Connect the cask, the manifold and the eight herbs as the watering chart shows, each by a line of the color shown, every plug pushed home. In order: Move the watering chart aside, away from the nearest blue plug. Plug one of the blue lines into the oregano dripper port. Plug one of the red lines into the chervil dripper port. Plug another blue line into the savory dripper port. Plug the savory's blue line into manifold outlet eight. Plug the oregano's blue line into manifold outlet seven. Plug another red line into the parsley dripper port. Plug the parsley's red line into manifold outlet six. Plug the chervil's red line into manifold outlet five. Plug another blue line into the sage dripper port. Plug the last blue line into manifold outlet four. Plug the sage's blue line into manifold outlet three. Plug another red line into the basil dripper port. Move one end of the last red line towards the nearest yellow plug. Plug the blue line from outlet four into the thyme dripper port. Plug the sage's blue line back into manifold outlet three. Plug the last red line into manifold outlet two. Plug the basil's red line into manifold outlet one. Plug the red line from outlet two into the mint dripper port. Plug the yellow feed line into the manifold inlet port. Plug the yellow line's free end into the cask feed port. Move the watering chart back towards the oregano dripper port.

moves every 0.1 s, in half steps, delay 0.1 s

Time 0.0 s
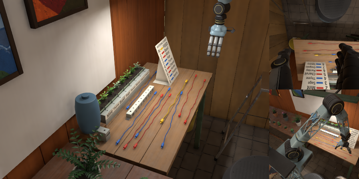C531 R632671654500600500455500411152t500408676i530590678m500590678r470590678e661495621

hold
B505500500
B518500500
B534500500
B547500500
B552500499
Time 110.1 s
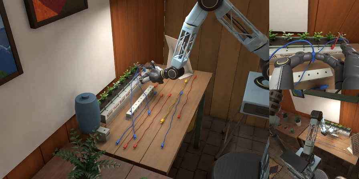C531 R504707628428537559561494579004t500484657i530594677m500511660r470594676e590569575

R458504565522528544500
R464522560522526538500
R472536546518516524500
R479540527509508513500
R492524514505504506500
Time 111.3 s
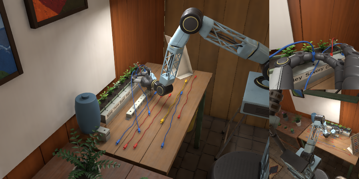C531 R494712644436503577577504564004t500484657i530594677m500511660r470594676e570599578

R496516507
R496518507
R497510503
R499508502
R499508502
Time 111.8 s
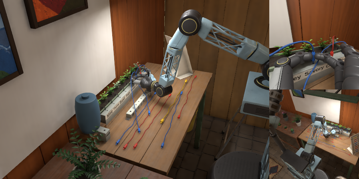C531 R494715645436503577577504564004t500484657i530594677m500511660r470594676e569602579

R499508502
R500508500
R500510500
R501510498
hold
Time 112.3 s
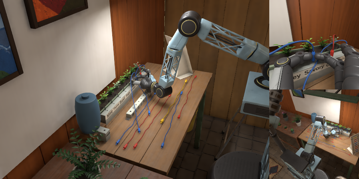C531 R493717645436503577577504564004t500484657i530594677m500511660r470594676e568603580

hold
R500504500
hold
hold
R500508500
R500512500
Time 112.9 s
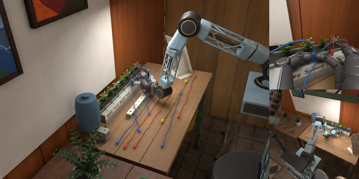C531 R493717645436503577577504564004t500484657i530594677m500511660r470594676e568604580

R500516500
R500520500
R500522500
R500520500
hold
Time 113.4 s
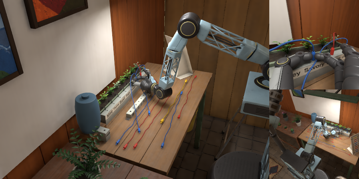C531 R493719645436503577577504564004t500484657i530594677m500511660r470594676e567606580

hold
hold
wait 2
R500508500t500512493i500503498m500480487r500503499
R500502500t500505497i500515492m500491493r500514493
R500500500t500497500i500521488m500505498r500521488
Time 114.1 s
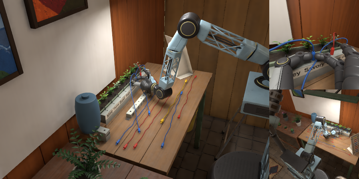C531 R494719645436503577577504564004t500484657i530596676m500511660r470596676e567606580

R502500499t500494501i500521487m500510500r500516490
R516496482t500493501i500516489m500511500r500516489
R532490462i500511491m500507501r500512490e502482478
R550484437498500499500t500498500m500502500e507468469
R561482426492498498500i500503497e514454467
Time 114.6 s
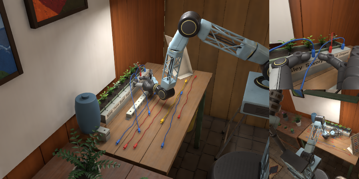C531 R498718640436504577577504564021t500477658i530622660m500521660r470622659e568603578

R564482419479496492500i500504497e535426479
R560482417466492488500
R548482422455488483500i500502498e581388522
R537484425452486480500e592386527
R522484425450484477500e598390522
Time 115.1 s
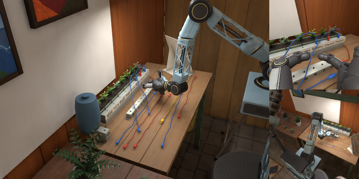C531 R512714619433528568573514567020t500477658i530625657m500521660r470624657e578584575

R510484422449480475500e598400514
R498484420449480475500e595410509
R490484422450482473500
R481482423453484469500
R474480426457484469500
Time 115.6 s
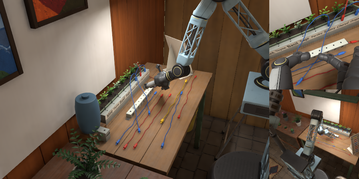C531 R513711599435565538568528568020t500477658i530625657m500521660r470624657e601561578

R472482431462488472500
R477490445471492479500
R481494457480496484500
R485496464483498487500
R484496464485498487500
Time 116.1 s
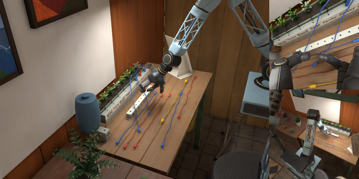C531 R507709584447583515569532564020t500477658i530625657m500521660r470624657e607554570

R485498466487500488500
R487500465489502486500e477506414
R489504466491504487500
R491504468493506488500
R489504466491506487500e482514441
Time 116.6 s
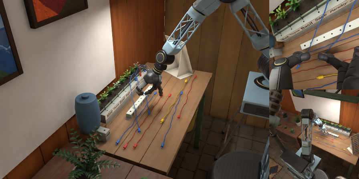C531 R504710575456590507574531560020t500477658i530625657m500521660r470624657e602555552

R488506455492510485500e481518438
R487512450492514483500
R487514444493516481500
R486514440491518481500
R486516433492524479500
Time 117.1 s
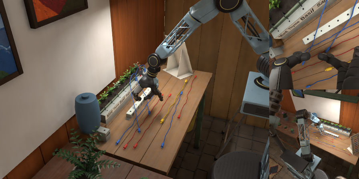C531 R501712562470595503584525548020t500477658i530625657m500521660r470624657e596560534

R484522427495528476500
R482528413493532473500
R480534405491536472500
R483540409491534474500
R486546419492526479500
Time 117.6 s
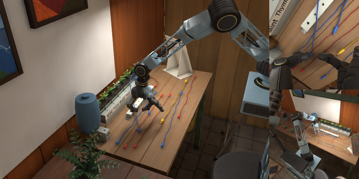C531 R497719541493600501597507521020t500477658i530625657m500521660r470624657e588575512

R489550445491516487500
R494550471493508496500
R499536489
R501516496
R500502500500500500500
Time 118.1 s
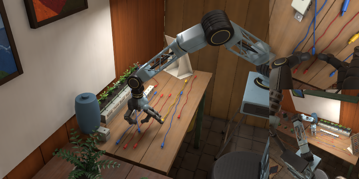C531 R496730530501600497599499511020t500477658i530625657m500521660r470624657e581587506

hold
hold
hold
hold
R501524496500504500500
R502548494498506499500
